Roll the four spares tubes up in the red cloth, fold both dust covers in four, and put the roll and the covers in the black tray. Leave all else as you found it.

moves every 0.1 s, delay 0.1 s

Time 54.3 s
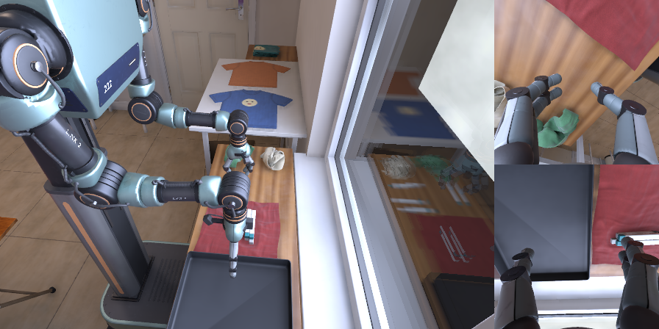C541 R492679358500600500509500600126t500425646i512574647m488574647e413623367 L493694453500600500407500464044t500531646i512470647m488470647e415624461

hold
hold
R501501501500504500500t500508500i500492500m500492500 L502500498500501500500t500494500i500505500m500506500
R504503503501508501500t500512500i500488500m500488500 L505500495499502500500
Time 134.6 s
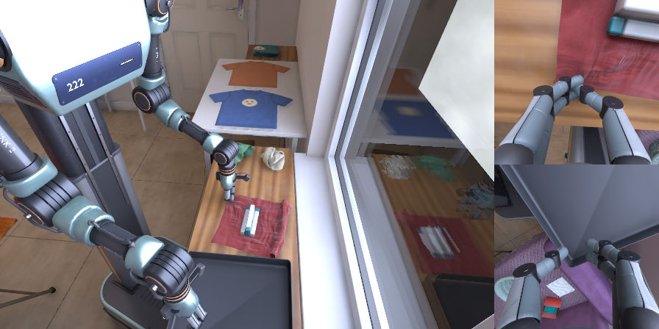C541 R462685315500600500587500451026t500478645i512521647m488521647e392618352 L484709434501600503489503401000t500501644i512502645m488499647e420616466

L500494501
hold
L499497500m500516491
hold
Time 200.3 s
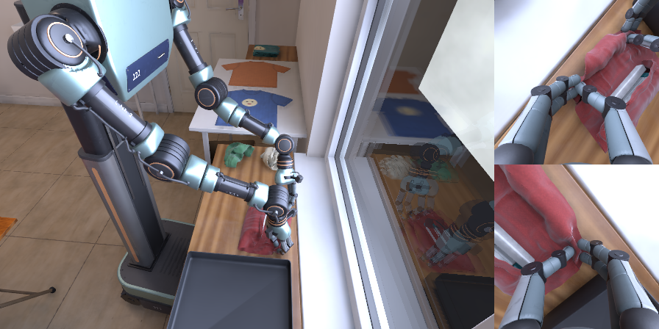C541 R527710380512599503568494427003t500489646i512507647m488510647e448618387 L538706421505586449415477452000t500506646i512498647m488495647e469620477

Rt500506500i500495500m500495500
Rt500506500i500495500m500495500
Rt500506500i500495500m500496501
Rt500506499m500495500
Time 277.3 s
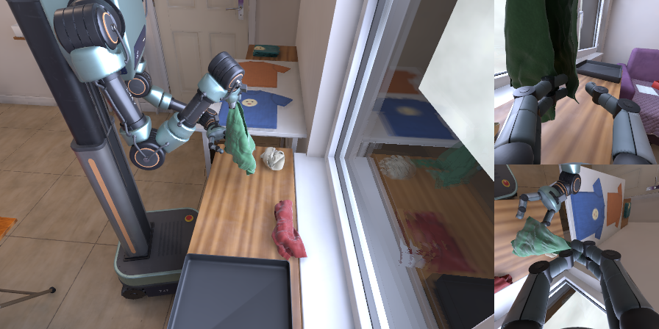C541 R491616461507570572515428568000t500499643i512500646m488504647e429629409 L481675467538504408408500462026t500522645i512479647m488479647e391629517

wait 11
L500499500t500495500i500505500m500505500
L501500500
L501500501t500495500i500505500m500505500
L501500501t500495500i500505500m500505500
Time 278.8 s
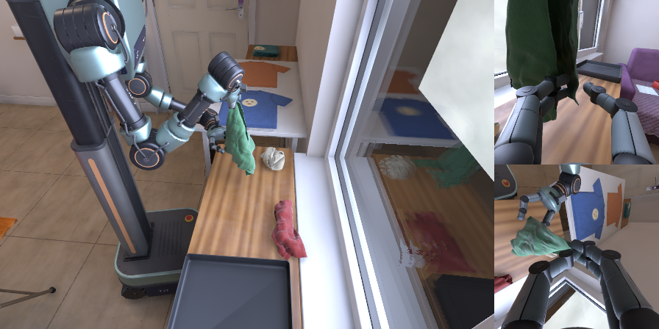C541 R491616461507570572515428568000t500499643i512500646m488504647e429629409 L481675467538504408408500461017t500517645i512483647m488483647e392629517

L502500501t500495500i500505500m500505500
Lt500495500i500505500m500505500
Lt500495500i500506500m500505500
Lt500495500i500506500m500505500
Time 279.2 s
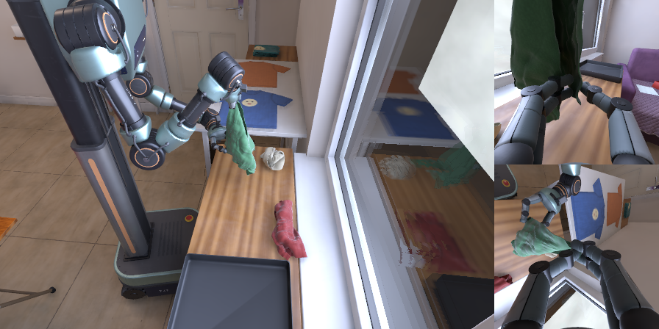C541 R491616461507570572515428568000t500499643i512500646m488504647e429629409 L482675467538504408408500462004t500511646i512490647m488489647e393630517

Lt500495500i500506500m500505500
Lt500495500i500506500m500506500
Lt500495500i500506500m500506500
Lt500495500i500506500m500506500
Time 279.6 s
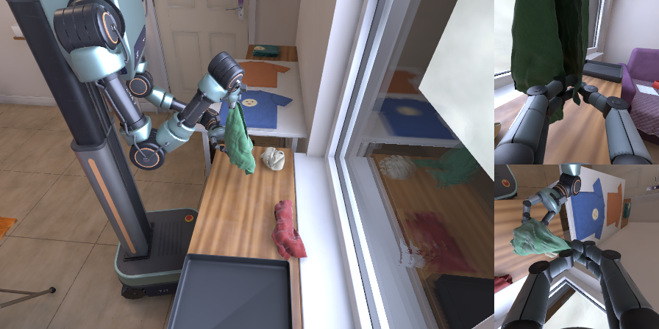C541 R491616461507570572515428568000t500499643i512500646m488504647e429629409 L482675467538504408408500462000t500507646i512494648m488493648e393630517

Lt500497499i500503499m500503499
Lt500487494i500511495m500511495
Lt500477487i500519490m500519490
Lt500471482i500524487m500524487
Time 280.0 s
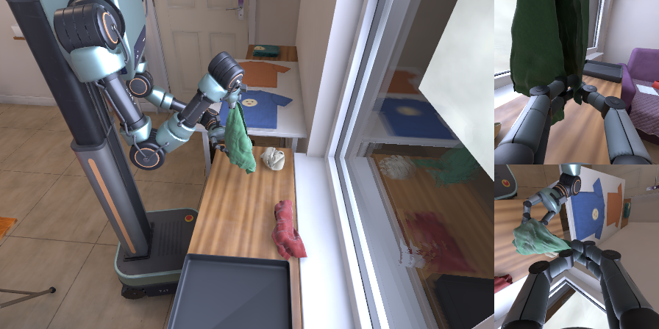C541 R491616461507570572515428568000t500499643i512500646m488504647e429629409 L482675467538504408408500462000t500505646i512496647m488495647e393630517

hold
Lm500522488
Lt500474483
hold
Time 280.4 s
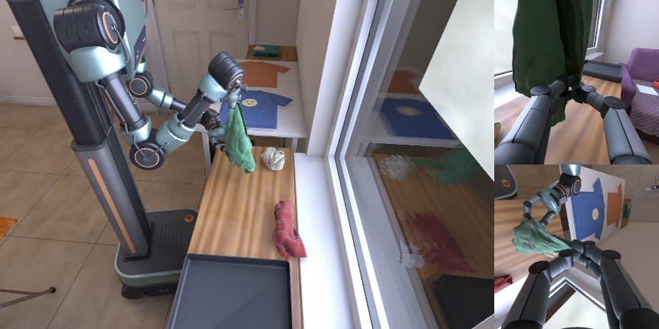C541 R491616461507570571515428568000t500499643i512500646m488504647e429629409 L482675467538504408408500462000t500504646i512497647m488496647e393630517

hold
hold
hold
hold
R499500499500502502500 L500498505502500500500
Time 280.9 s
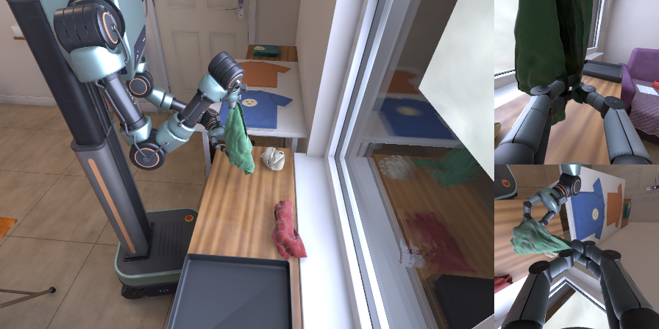C541 R491616461507570572515428568000t500499643i512500646m488504647e429629409 L482675467538504408408500462000t500504646i512497647m488496647e393630517

R499501498500505504500 L500495511505500500500
R498503497500509507500 L500493517509500500500
R498504496500512508500 L499491520511501501500
R498504495500512509500 L499489522512501501500
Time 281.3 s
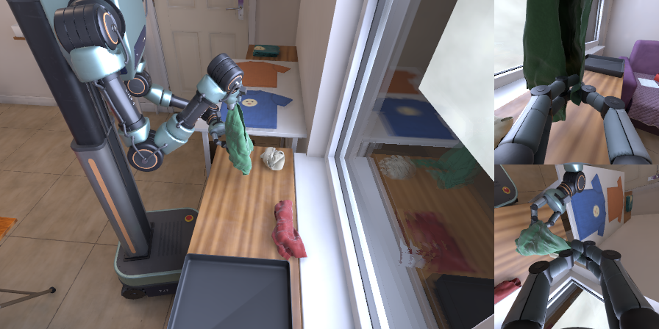C541 R491618460509570571532431565000t500499643i512500646m488504647e427629407 L483672474537517409407505463000t500504645i512497647m488496647e389630520

R498505496500512509500 L500489521511501501500
R499506496500513509500 L500488522511501501500
R499506496500512509500 L500487520511501500500
R498506496500512509500 L499487520512500500500
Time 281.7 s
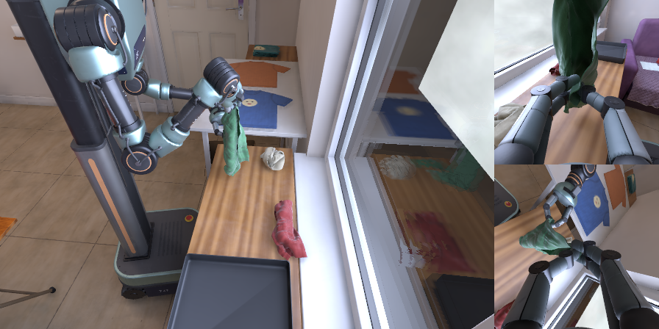C541 R491620458512571569551436558000t500499643i512500646m488504647e424629404 L483668483536531412407510465000t500504645i512497647m488496647e385630525

R498506496500512509500 L499486519511500501500
R498506496500512509500 L499485518511501501500
R499507496500512509500 L500484518511501501500
R499507496500512509500 L499484518511501501500
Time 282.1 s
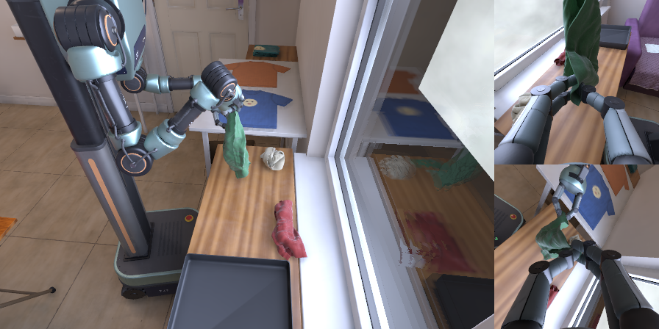C541 R490623456514573567568444547000t500499643i512500646m488504647e421630403 L483663491535546418406514468000t500504645i512497647m488497647e384630529

R499508496500512509500 L499482517511501501500
R498508496500512509500 L499481516511501501500
R498508497500511508500 L498480516511501500500
R498509497500511508500 L498479516511501500500
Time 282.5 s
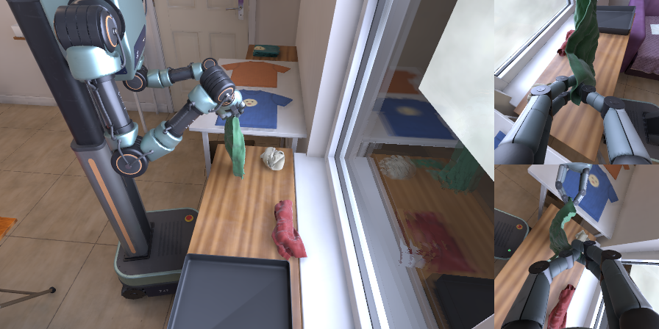C541 R490627455516575565582454533000t500499643i512501646m488504647e418630402 L483655499534559427406519472000t500504645i512497647m488497647e385630533

R498509497500512509500 L498478516511501501500
R499509497499511509500 L498477515511501501500
R499510497499511508500 L498476514511501501500
R498511497500511508500 L498475514510501501500
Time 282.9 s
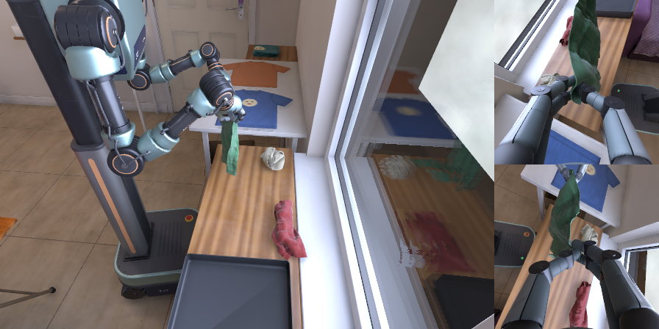C541 R490632453517577561593467516000t500499643i512501646m488503647e415630403 L483644507532572439405522477000t500504645i512497647m488497647e389630536

R498511497500511508500 L498474513510501501500
R498508497500509507500 L497478510508500500500
R499505499500506505500 L498484507506500500500
R499503499500503502500 L498492504
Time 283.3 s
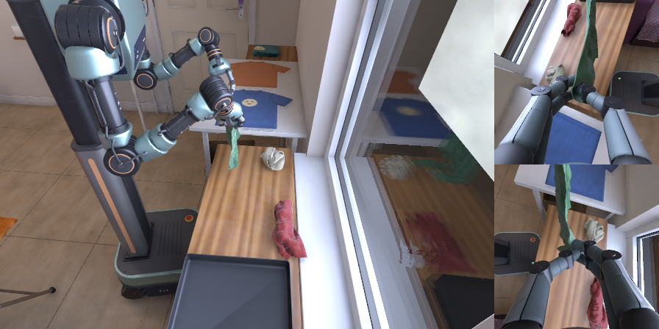C541 R490636452516579560597476505000t500499643i512501646m488503647e413630404 L482636511532579447405525480000t500504645i512497647m488497646e394630538

L499497501
hold
hold
hold
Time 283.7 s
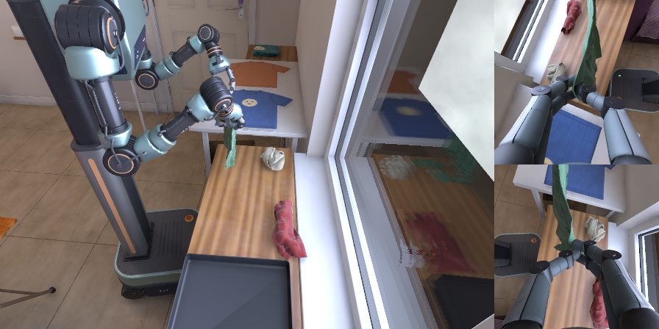C541 R490636452517579560597476505000t500499643i512501646m488503647e413630403 L482636511531579447405524480000t500504645i512497647m488497647e395630538

hold
hold
hold
hold
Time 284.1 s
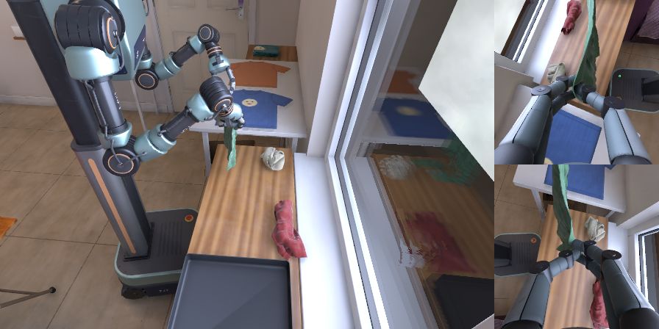C541 R490636452517579560597476505000t500499643i512501646m488503647e413630403 L482636511531579447405524480000t500504645i512497647m488497646e395630538

hold
hold
hold
hold
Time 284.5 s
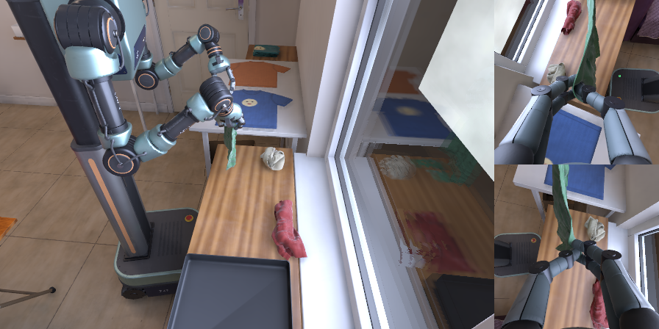C541 R490636452517579560597476505000t500499643i512501646m488503647e413630403 L482636511531579447405524480000t500504645i512497647m488497646e395630538

hold
B498495497
B494484489
B488470481
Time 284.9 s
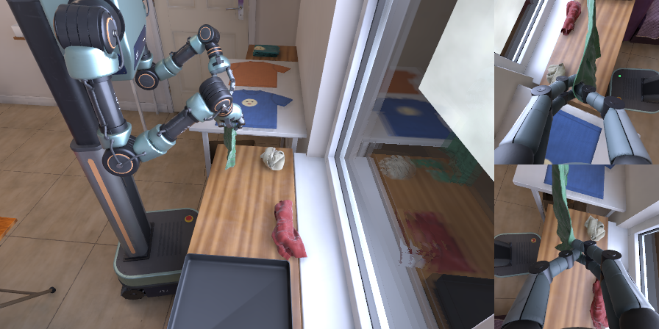C541 R489636449518579559597476504000t500499643i512501646m488504647e411630400 L482637508531578446405524481000t500504645i512497647m488497646e395630535

B483458474
B480450469
B478446465
B477444464
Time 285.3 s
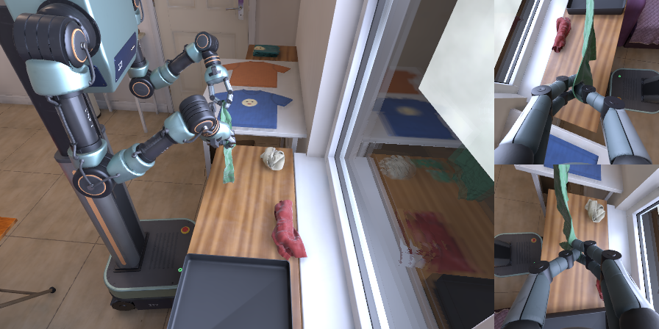C541 R480636416523578558597476495000t500499643i512501646m488504647e398630376 L479636476526579444404524490000t500504645i512497647m488497647e395630512

B479448466
B481454470
B485463476
B489473482
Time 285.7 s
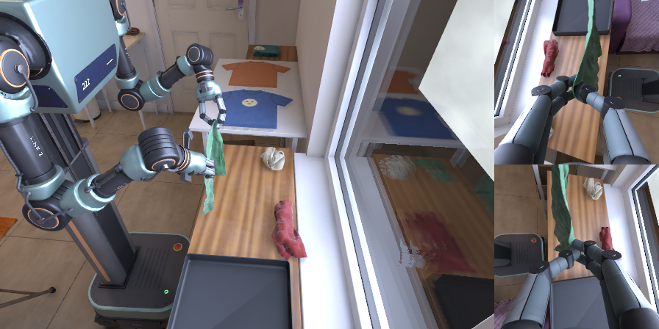C541 R469636387528578555596476486000t500499643i512501646m488504647e384630355 L473636446520579442403524499000t500504645i512497647m488497647e393630490

B495488491
hold
hold
hold
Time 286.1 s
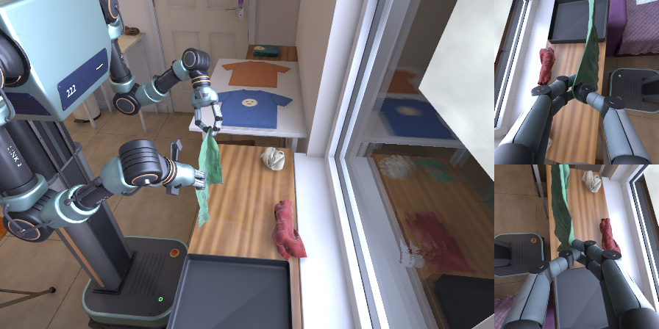C541 R467636384529579555596476484000t500499643i512501646m488504647e381630352 L472637443519579441403524500000t500504645i512497647m488497647e393630488

hold
hold
hold
hold
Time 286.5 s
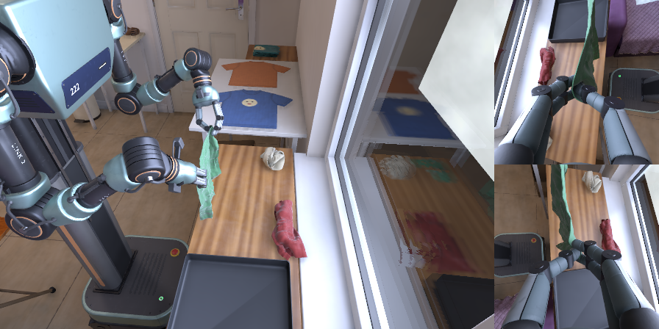C541 R467636382529578555596476484000t500499643i512501646m488504647e381630352 L472636441520579441403525501000t500504645i512497647m488497647e393630487

hold
hold
hold
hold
